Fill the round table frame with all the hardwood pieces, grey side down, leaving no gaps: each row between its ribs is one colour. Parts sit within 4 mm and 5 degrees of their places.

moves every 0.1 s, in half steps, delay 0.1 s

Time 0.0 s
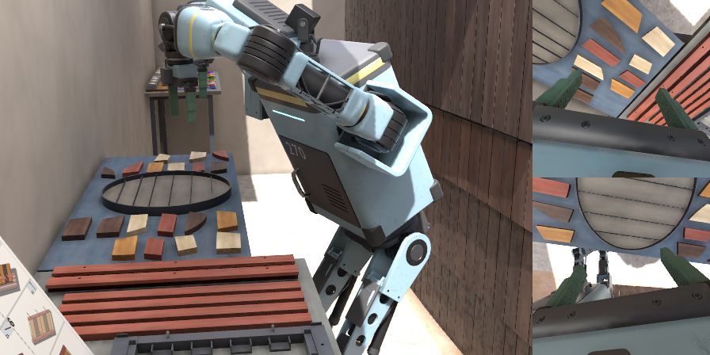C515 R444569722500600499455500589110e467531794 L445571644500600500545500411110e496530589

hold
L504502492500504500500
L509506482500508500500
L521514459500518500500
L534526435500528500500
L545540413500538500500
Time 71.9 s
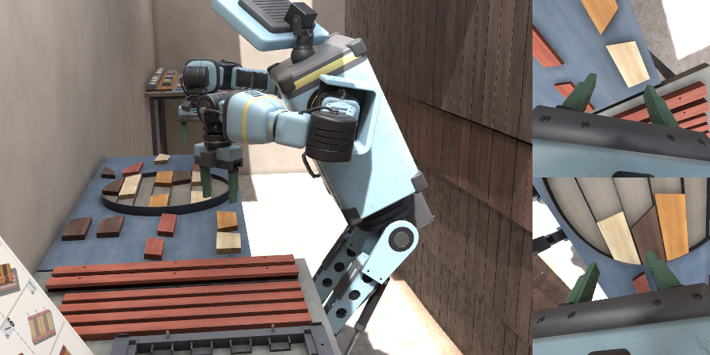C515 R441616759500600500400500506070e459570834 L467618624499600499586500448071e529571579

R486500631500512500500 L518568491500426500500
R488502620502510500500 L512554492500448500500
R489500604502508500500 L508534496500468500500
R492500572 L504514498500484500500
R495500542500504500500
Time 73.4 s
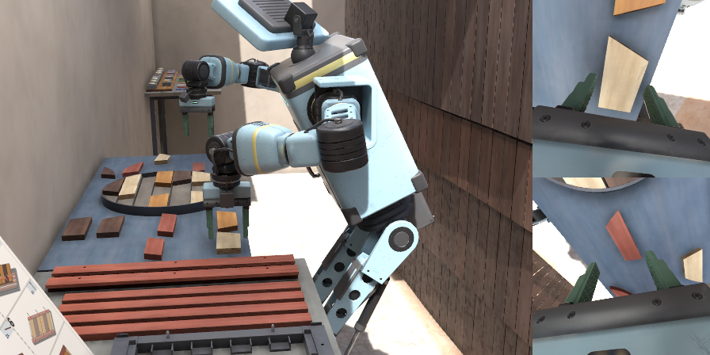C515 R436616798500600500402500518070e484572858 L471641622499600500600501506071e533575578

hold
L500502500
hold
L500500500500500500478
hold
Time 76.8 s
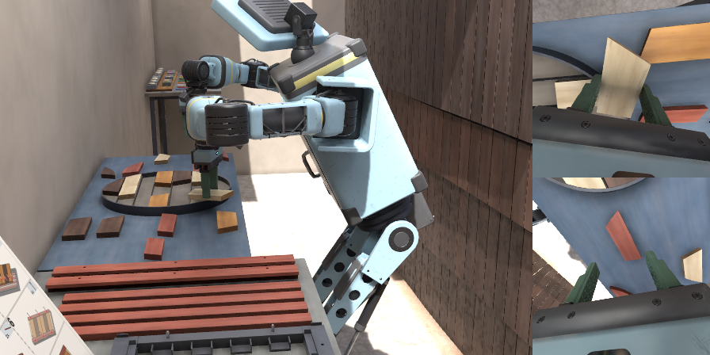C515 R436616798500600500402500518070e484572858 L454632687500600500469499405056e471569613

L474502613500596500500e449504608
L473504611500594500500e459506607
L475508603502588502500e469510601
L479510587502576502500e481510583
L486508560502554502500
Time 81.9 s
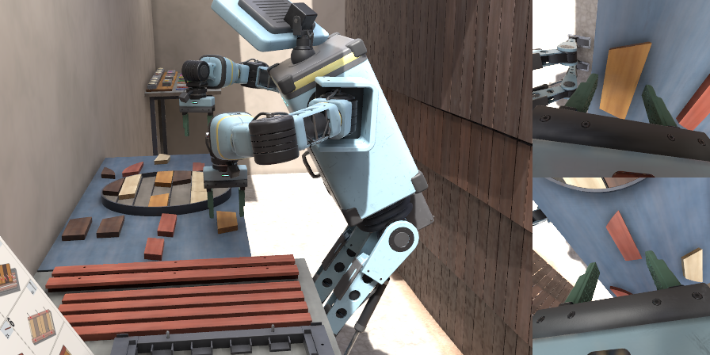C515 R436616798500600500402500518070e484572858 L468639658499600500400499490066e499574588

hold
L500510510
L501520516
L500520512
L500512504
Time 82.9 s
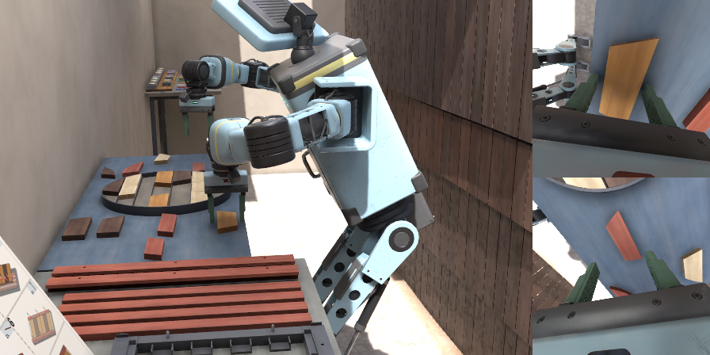C515 R436616798500600500402500517070e484572858 L468643660500600500400500490066e496576590

hold
hold
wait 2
L500490500
L498478502
L496460504
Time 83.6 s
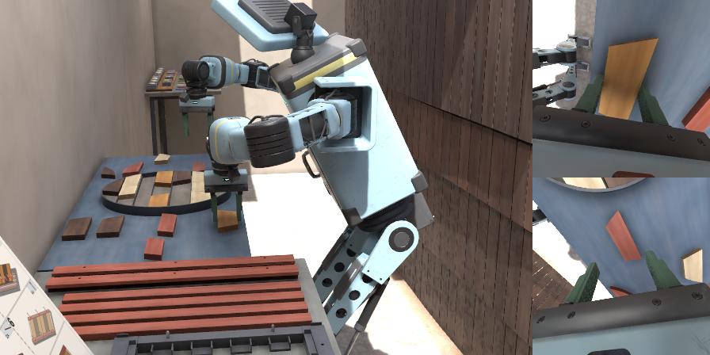C515 R436616798500600500402500518070e484572858 L468642660500600500400500490051e497576590

L492450508
L479458527
L461472547
L440486574e418484565
L425494592e407486585
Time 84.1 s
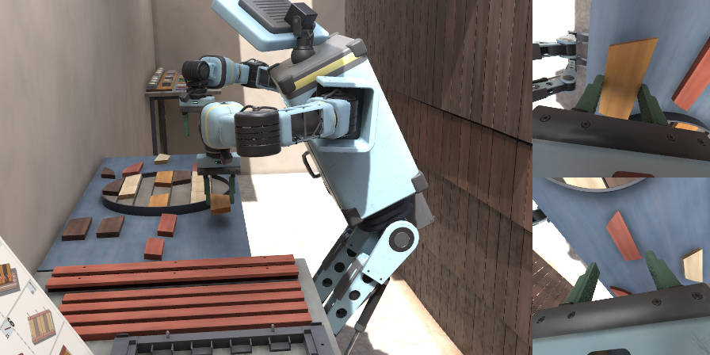C515 R437616798500600500402500518070e484572858 L461632667500600500400500490051e490571594

L417500603e407494601
L413502607e415502609
L411500607e427500612
L411500609
L411502609
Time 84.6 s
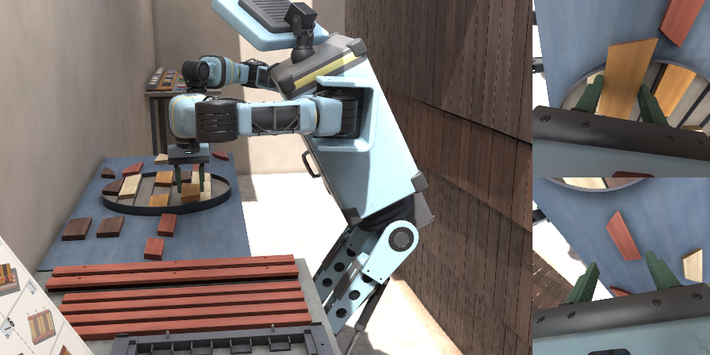C515 R436616798500600500402500518070e484572858 L438632695500600499400500490051e467570621

L413504607
L421508597
L431510582
L450510556
L469506533e497500546
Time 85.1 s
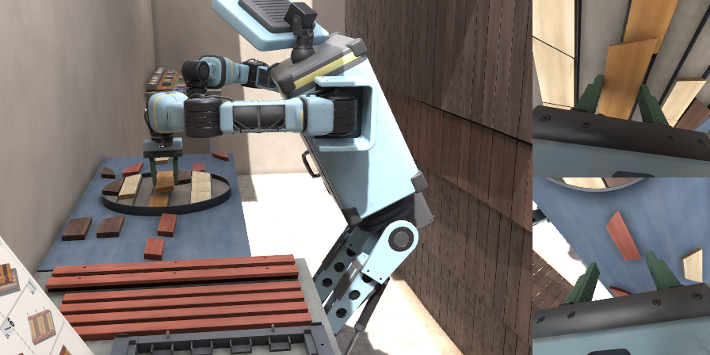C515 R436616798500600500402500518070e484572858 L418633720501600500400501490051e456573652

L484504512
L496500502500500502500
hold
hold
L498500500
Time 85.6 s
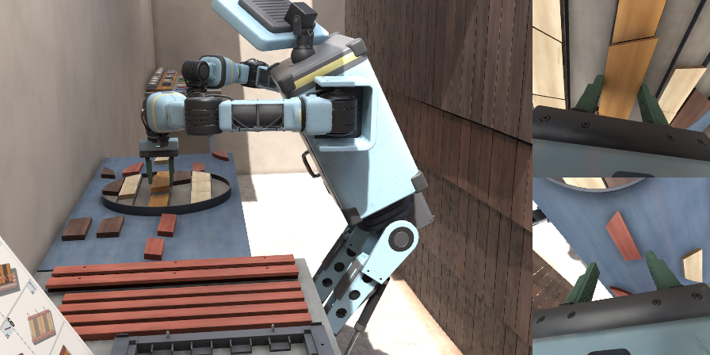C515 R436616798500600500402500517070e484572858 L415634723500600500400500490051e456573658

hold
L500502500498500500500
L500504500492500500500
L498508500490500500500
L498510500
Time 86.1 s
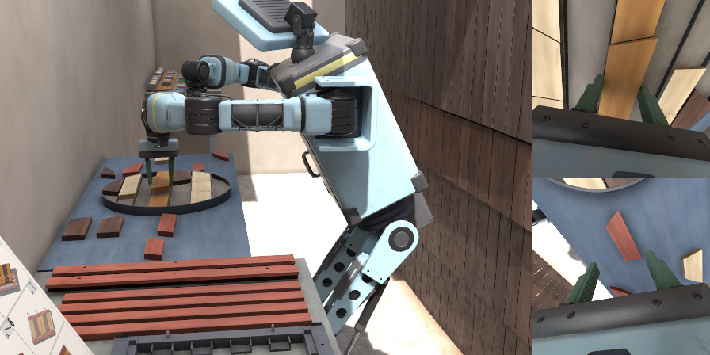C515 R436616798500600500402500518070e484572858 L415635723500600496400499490051e456573660

L500510500
L500506502
L500504504504500500500
L500506502508500500500
L502512500508500500500
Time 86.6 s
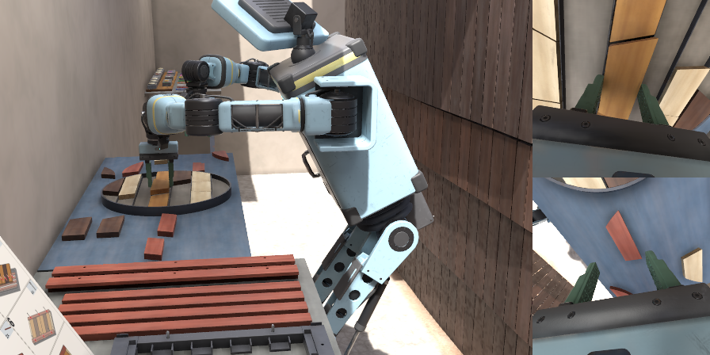C515 R436616798500600500402500518070e484572858 L414637724500600497401499490051e456574661

L500518498
L500518498502500500500
hold
hold
L500504500500500500510
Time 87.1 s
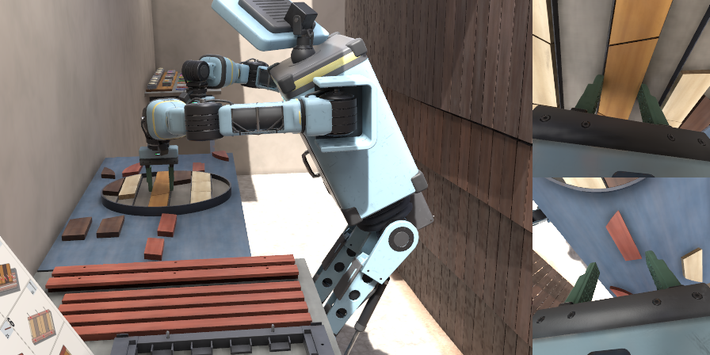C515 R436616798500600500402500518070e484572858 L414640723500600500400500490051e456577659

L500504500500500500507
hold
hold
L498500500500500502497
hold
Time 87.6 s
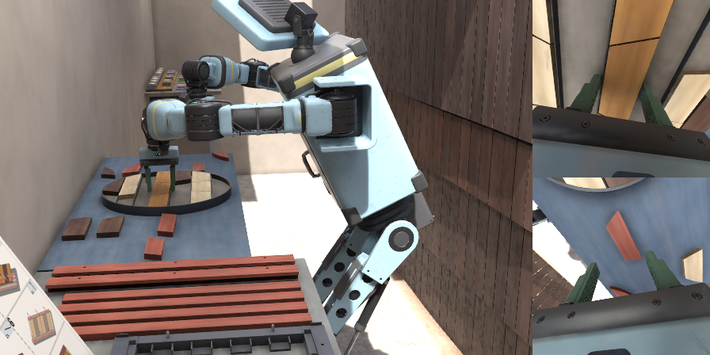C515 R437616798500600500402500518070e484572858 L415640723500600500400500490058e456577659

L498502500
L498496500
L498490498
L496476496500500500500
L496468490500500500514
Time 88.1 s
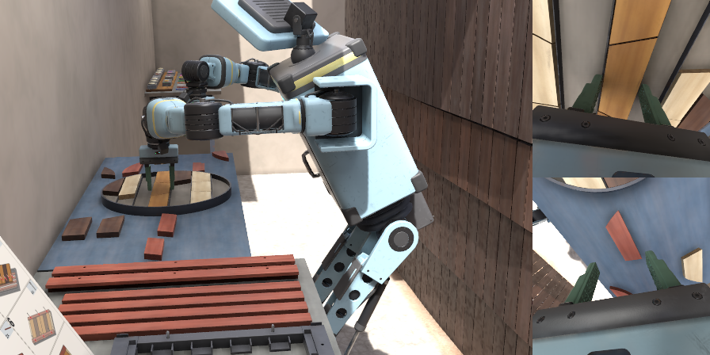C515 R436616798500600500402500518070e484572858 L414638723499600500400499490055e456576659

L491472472
L484484448e501484462
L473490419
L467494397
L462498385
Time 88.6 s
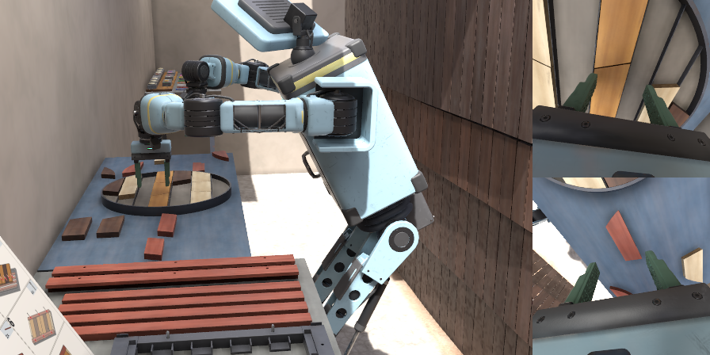C515 R436616798500600500402500518070e484572858 L410633709499600500400499490069e456573650

L462500383e516498431
L460500381e518496437
L460500383e518500445
L462508383e516506451
L462512383500498500500e515508460
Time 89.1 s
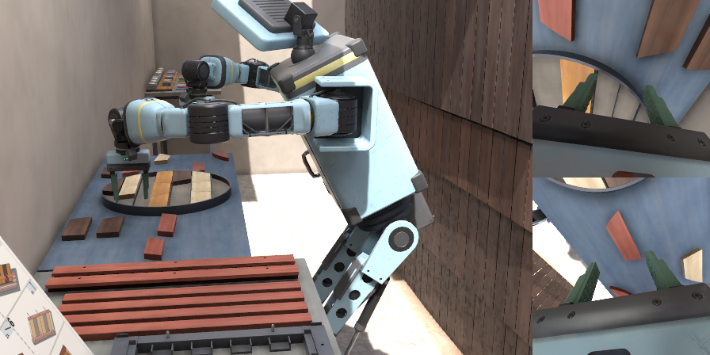C515 R436616798500600500402500518070e484572858 L400633678499600500400499490069e461573632

L465522395e511514472
L469524409e507514482
L480526437
L487516462
L493508482
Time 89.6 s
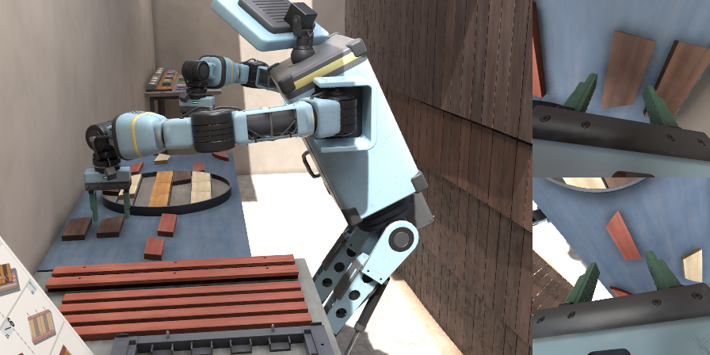C515 R436616798500600500402500518070e484572858 L393638654500600501401500489069e464576625

hold
L500500500
hold
L500502502
L502510502
L502520504
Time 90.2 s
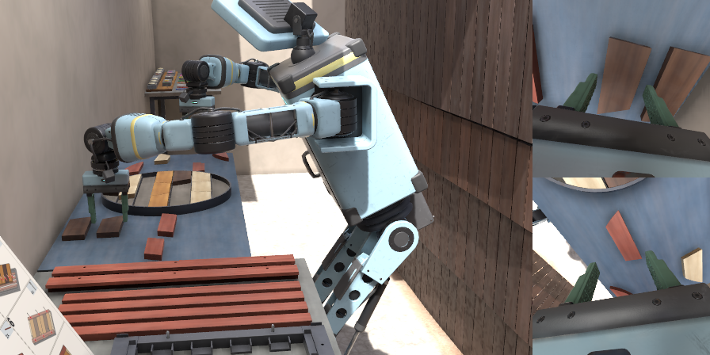C515 R436616798500600500402500518070e484572858 L392639653499600501401499489069e464577625

L502520502
L500512500
L500504500
hold
L500500502498500500477
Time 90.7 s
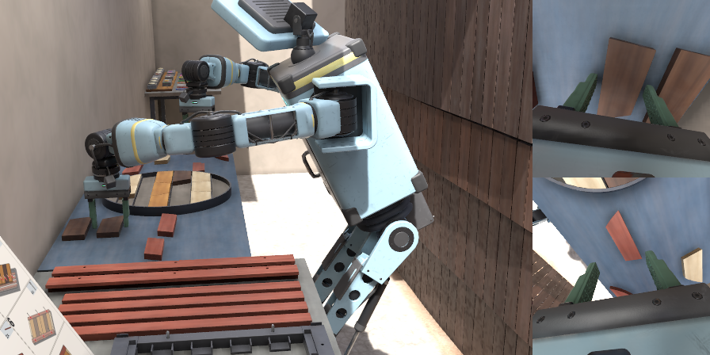C515 R436616798500600500402500517070e484572858 L393643653499600501401499489069e464579625

L500500500
hold
hold
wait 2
L500490500
L500478500
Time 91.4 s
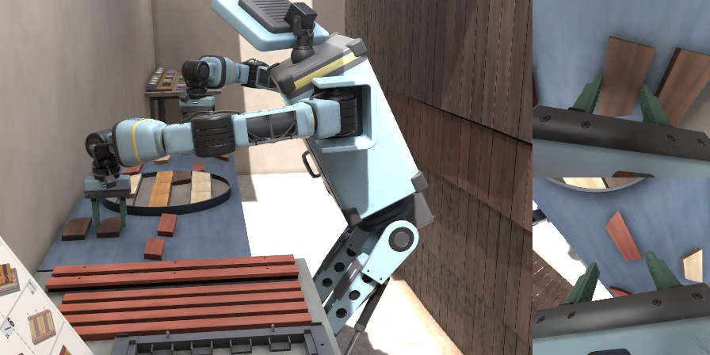C515 R436616798500600500402500518070e484572858 L393643653499600500401499489055e464579625

L500460504
L504450510
L513454526
L523470547e500478500
L536486575e494484508
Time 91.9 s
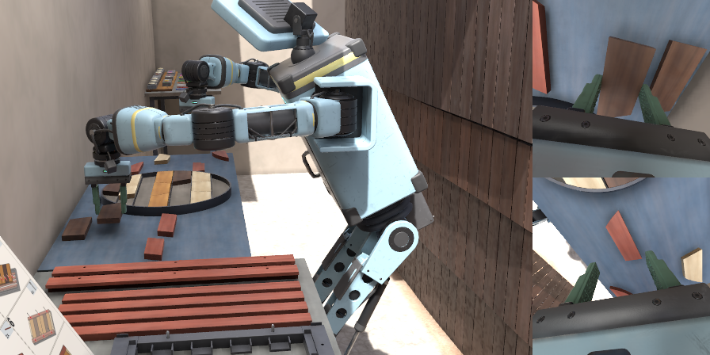C515 R436616798500600500402500518070e484572858 L394633656499600500401499489055e464574625

L545496595e494490514
L551502604
L551498608
L553502608
L553500610e485496542
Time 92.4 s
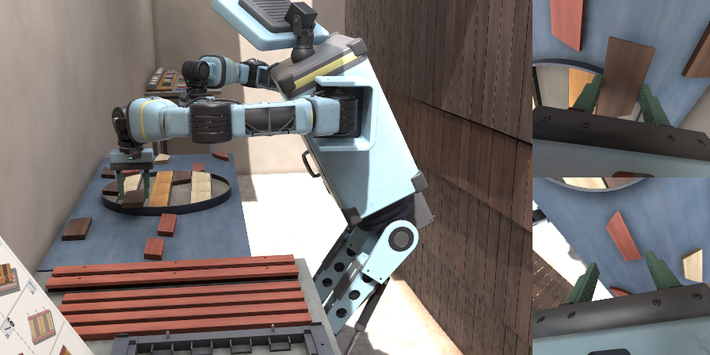C515 R436616798500600500402500518070e484571858 L405631681499600499401499489055e462572629

L553500610e482494555
L551500608502502500500e484498557
L551500608e484498565
L551504606e486500570
L547508599e490502568
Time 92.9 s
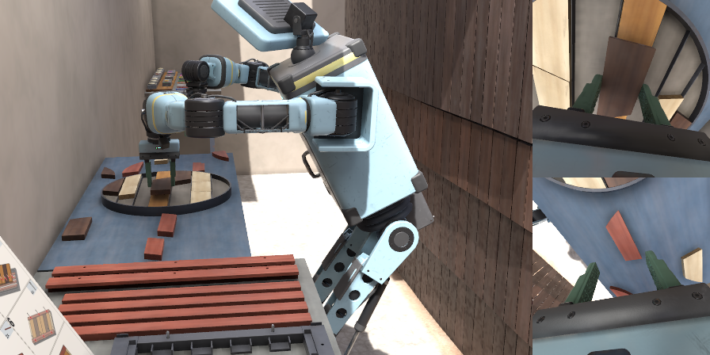C515 R436616798500600500402500518070e484572858 L419632710499600500401499490055e458571644

L541510585
L530510559
L517504533
L508502516
hold
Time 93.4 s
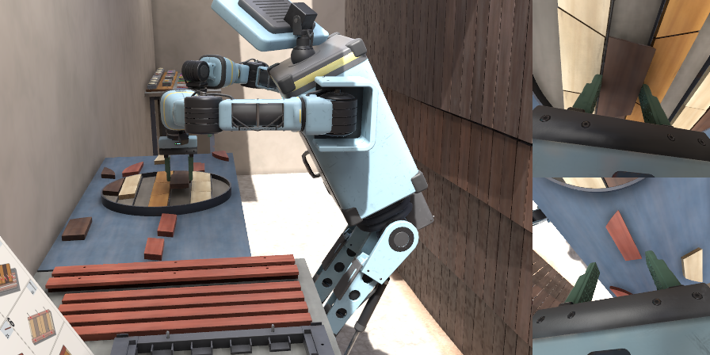C515 R436616798500600500402500517070e484572858 L428634730499600500401499490055e456572658

hold
hold
L500508500500500498500
L500514500502502498500
L500518500
L498516500
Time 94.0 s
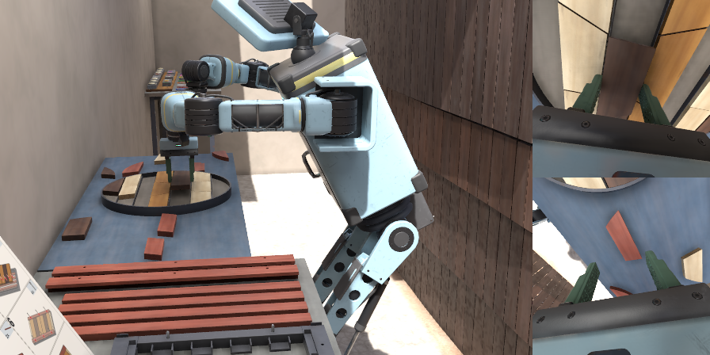C515 R436616798500600500402500518070e484572858 L429636731500600501400500491055e456574659

L498512504
L500506506
L500504504
L500504500
hold
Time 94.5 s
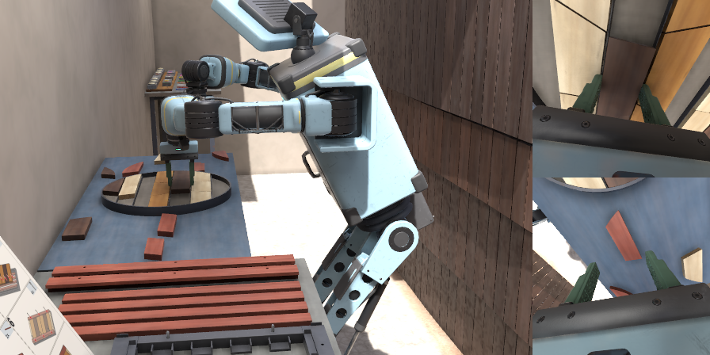C515 R437616798500600500402500518070e484572858 L429638731500600501400500491055e456575659

hold
R502500506500510500493 L500504500500500498510
R504500514500522500500 L500502500500500498507
R507500526500542500500 L500492500
R509500538500562500500 L498476498
R514500550500578500500e545494523 L500446496
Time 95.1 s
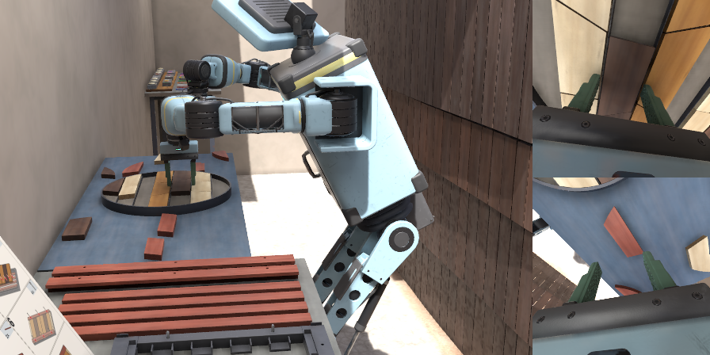C515 R437616801500600500406500534063e487572860 L429638731500600501400501491062e456575660

R518500555500588500500 L504424490500498500508
R518498557500594500500 L507414472
R516502556500594500500 L510424446498496500500e506454448
R514500556500592500500 L515442417500494500500e513460418
R516500556500592500500 L523464395500492500500
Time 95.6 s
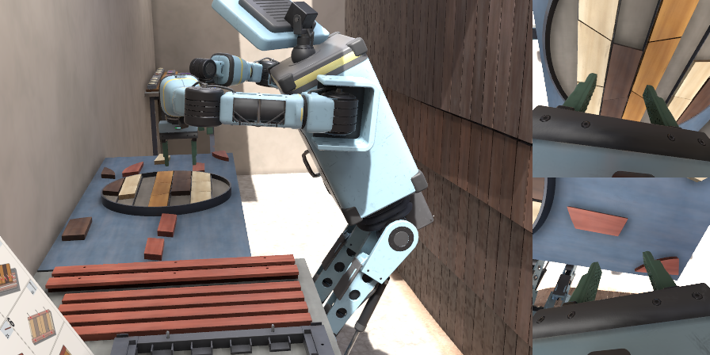C515 R441616816500600500460500592063e499572865 L430619725500600501401500489070e457565653

R518504555500594500500 L526482383500490500500
R518516557500594500500 L526496379498490500500
R516532558500594500500 L526500379498490498500e547500390
R514548558500594500500 L526502377500492498500e557500392
R516564558500594500500 L526502377500492498500
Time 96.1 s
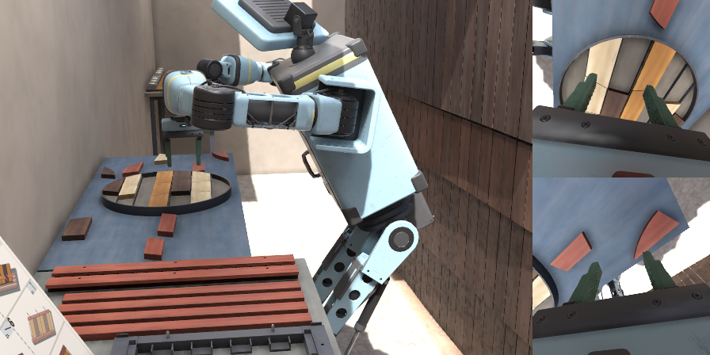C515 R446619831500600501544500590063e513573869 L437614695499600500402499481070e466562623

R516572556500590500500 L526502377500490500500
R516568550500582500500 L526500379498490500500
R513560544500572500500 L526500379498490498500e585504417
R507542532500552500500e516504503 L524500379500490498500
R505524520500530500500e510506502 L524500381500492500500
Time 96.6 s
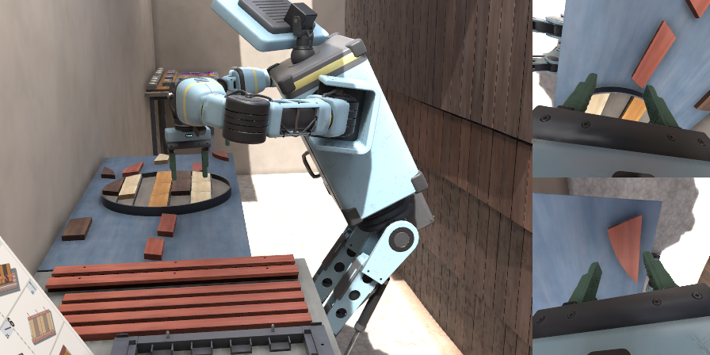C515 R450637846500600501595499531063e522574870 L445615662499600500404500472070e487565597

R502510508500514500500 L525502391498492500500
L519498409498492500500
R500502500 L514502436
L507502460
L503500482498498500500
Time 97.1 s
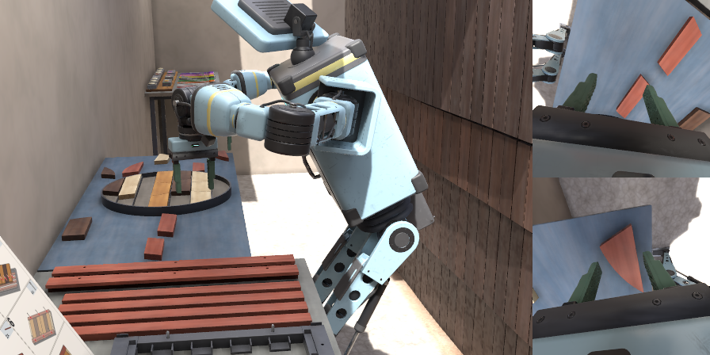C515 R450640848500600501599500517063e523574870 L451615636499600501406500466070e508568584

hold
hold
L498500500
R498502500
R498510508
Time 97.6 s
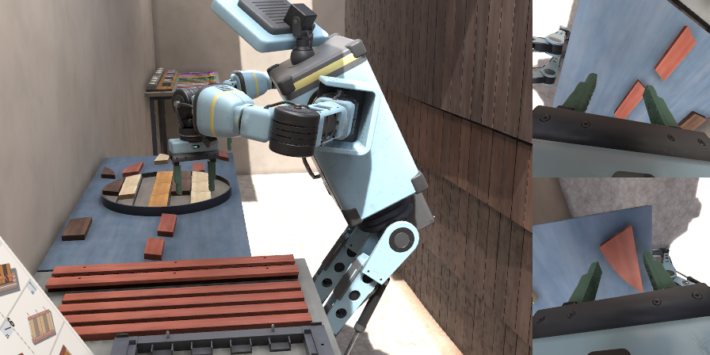C515 R450640848500600501599500517063e523574870 L451615633499600500406499465070e509569584

R499520516500500502500
R498520512
R500512504
R500506500
hold
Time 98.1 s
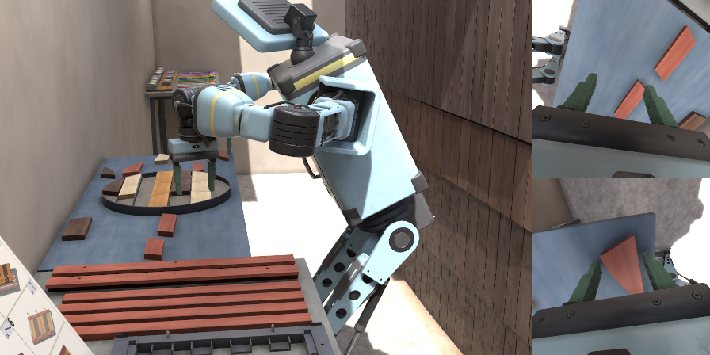C515 R450644850500600501598500517063e523574870 L451615633499600500406499465070e509569584

hold
R500500500500500500477
hold
hold
hold
hold
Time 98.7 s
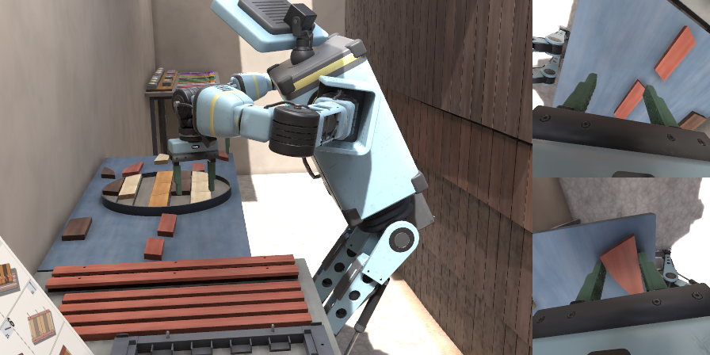C515 R450644850500600501599500517049e523574870 L451615633499600500406499465070e509569584

hold
R500490498
R500478498
R500460496500496500500
R502450492500492500500
R501456472500476500500
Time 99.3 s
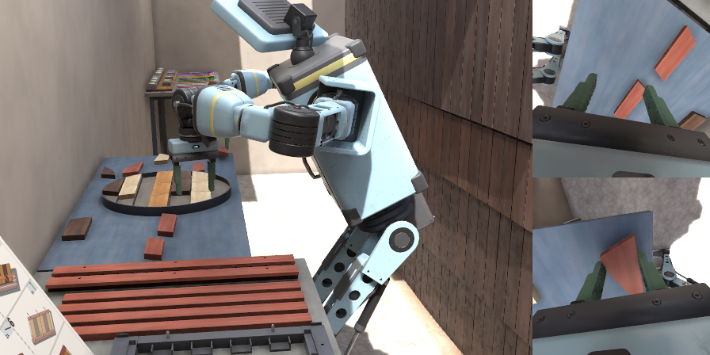C515 R450638850499600501598501519048e524574870 L451615633499600500406499465070e509569584

R502470448500458498500
R505486420500436498500
R507496400500418500500
R506500388500408500500
R506500384500406500500
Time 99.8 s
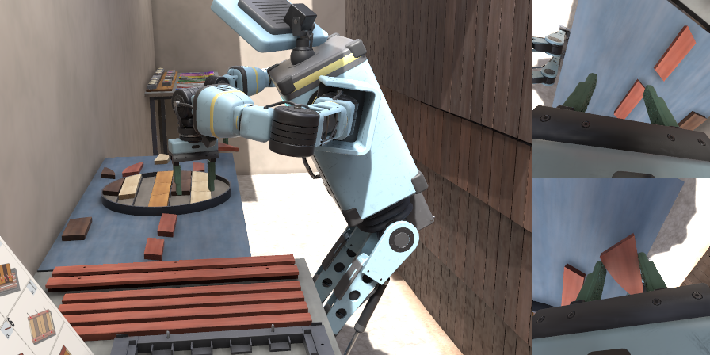C515 R451632830499600501574500567048e519574870 L451615633499600500406499465070e509569584

R508502382500404500500e422500486
R508500382500404500500e415500479
R506498384500406500500e403500467
R508504384500406498500e397504459
R506500384500406498500e390500445
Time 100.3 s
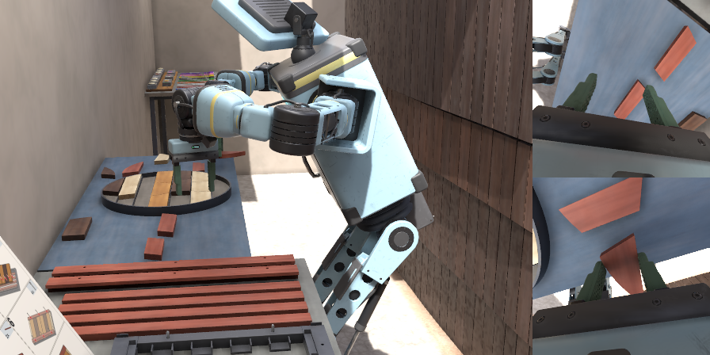C515 R453633798499600501493499600048e497575865 L451615633499600500406499465070e509568584

R506500384500404498500
R506498384498404500500
R506500384498406500500
R506502384500406500500e405500403
R506506386500406500500e415498395
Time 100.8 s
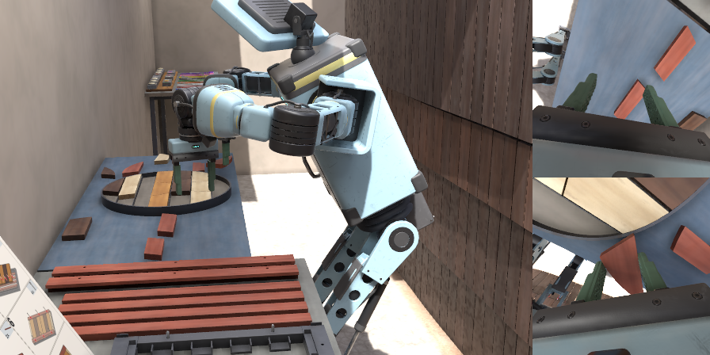C515 R455633766500600500418500557048e469576846 L451615633499600500406499465070e509568584

R507508394500414500500
R505510410500426500500
R504510438498446500500
R503506464498468500500
R501502484500486500500
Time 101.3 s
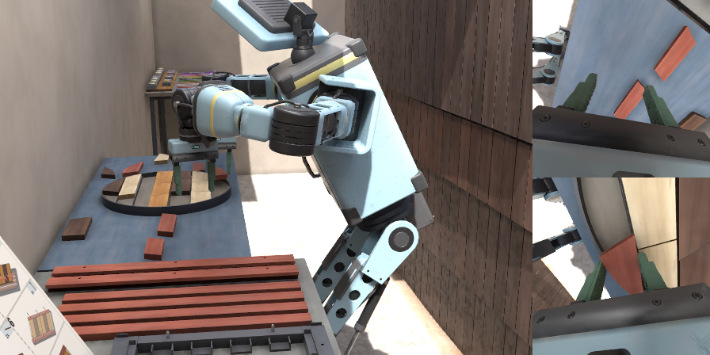C515 R457635743500600500400500494048e452577821 L451615633499600500406499465070e509568584

R500500494500496500500
hold
hold
R500506500
R500512500500502500500
R500518500
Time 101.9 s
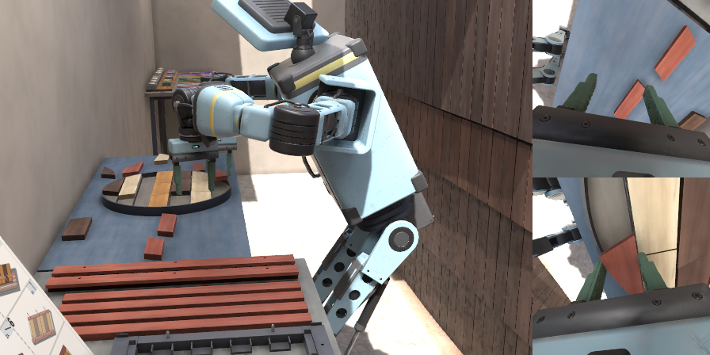C515 R457636741500600500401500490048e451578819 L451615633499600500406499465070e509568584

R500518500
R502512504
R500506506
R500504504
R500504500
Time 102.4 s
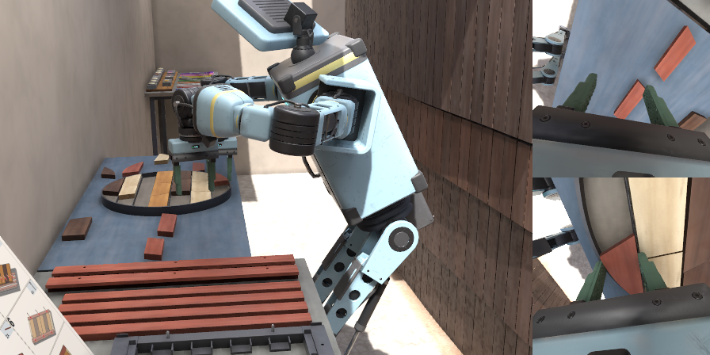C515 R457639742500600500400500491048e451580819 L451615633499600500406499465070e509568584

R500504500
hold
hold
R500504500500500500510
R500504500500500500507
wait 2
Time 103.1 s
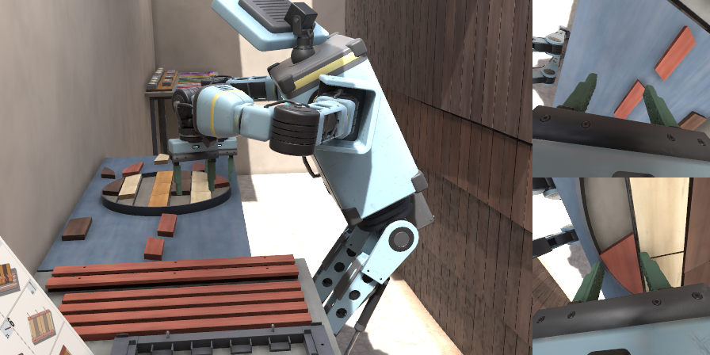C515 R458640742500600500400500490057e451580819 L451615633499600500406499465070e509568584

R498502500
R498496500
R498488502
R498476506
R499474522e509478524
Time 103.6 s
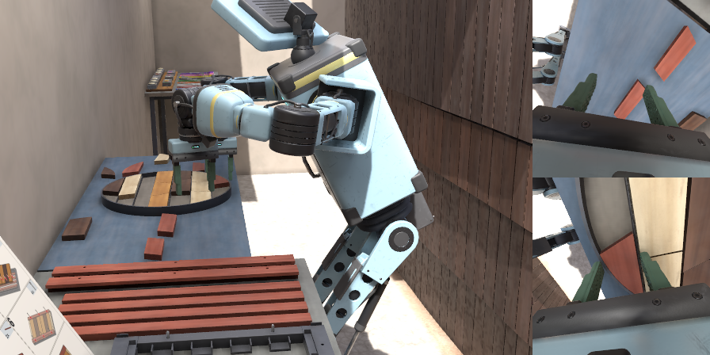C515 R457638742500600500400500490055e451580819 L451615633499600500406499465070e509568584

R495482544
R490490574
R489494602
R486496623500502500500
R486498631e599492609
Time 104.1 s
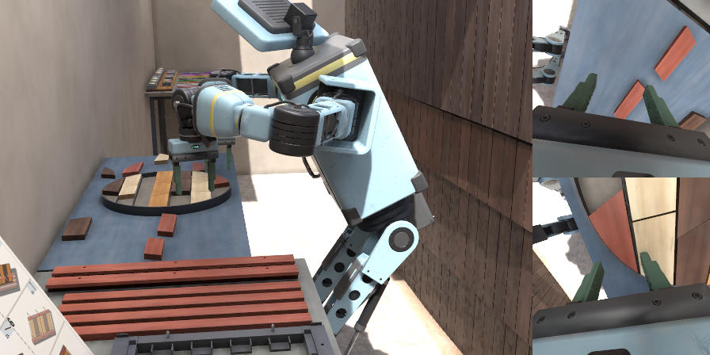C515 R455634758500600500400500490055e460576835 L451615633499600500406499465070e509568584

R484500631e607490599
R484500631e613494585
R484500625
R486502613
R489504588502502500500
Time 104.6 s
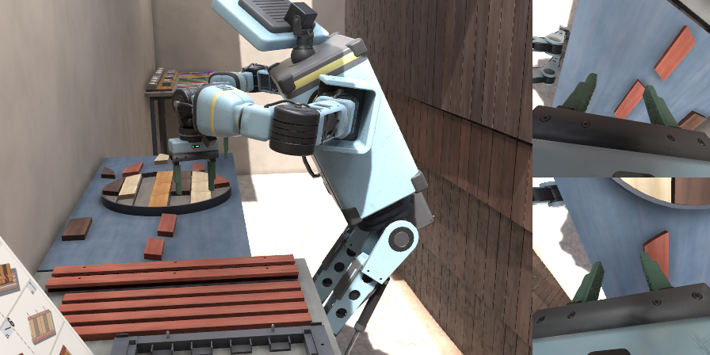C515 R451634793500600500400500491055e488575860 L451614633499600500406499465070e509568584

R492502558
R495500530
hold
R500500502
hold
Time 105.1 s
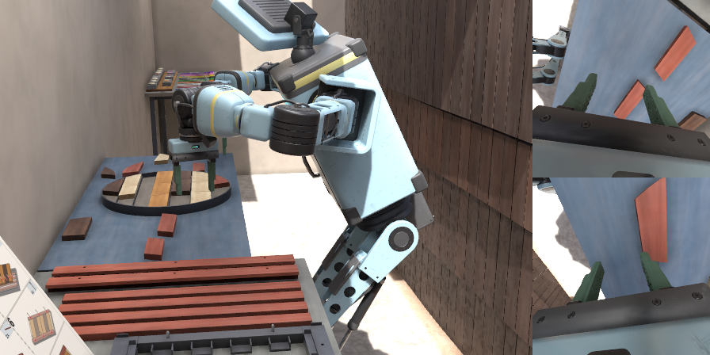C515 R449634807500600500400500492055e499575865 L451615633499600500406499465070e509568584

hold
B504502500
B516506500
B529510500
B535512500
B529511500
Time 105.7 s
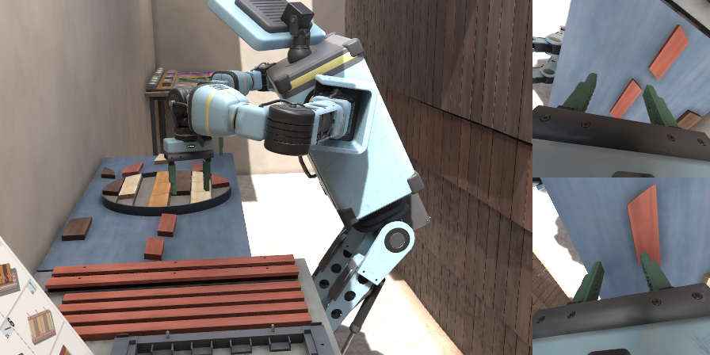C515 R444634805500600500400500492055e493575863 L446614631499600500406499465070e504568581

B515506500
hold
hold
L502498502500500500500
L496502498
